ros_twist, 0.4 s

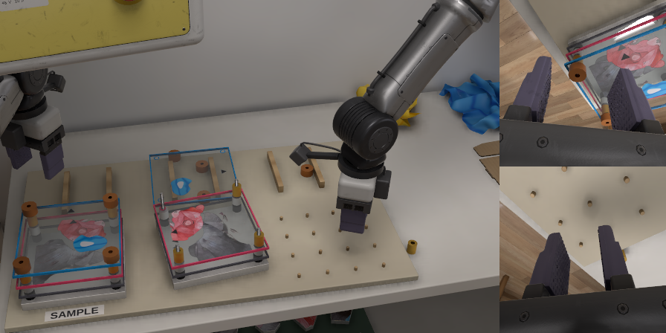R -62 -393 897, 0 0 -100, 82 -57 0, 31. L 164 76 966, 0 0 -100, -71 -71 1, 56. Base. Camera -801 46 1628, 76 -26 -60, -33 -94 0

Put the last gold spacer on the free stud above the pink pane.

right_twist: {linear: {x: -0.034, y: -0.204, z: -0.060}, angular: {x: 0.00, y: 0.00, z: 0.65}}
right_gripper: {position: 0.031}
left_twist: {linear: {x: 0.000, y: 0.000, z: 0.000}, angular: {x: 0.00, y: 0.00, z: 0.00}}
left_gripper: {position: 0.056}
cmd_vel: {linear: {x: 0.000, y: 0.000}, angular: {z: 0.000}}
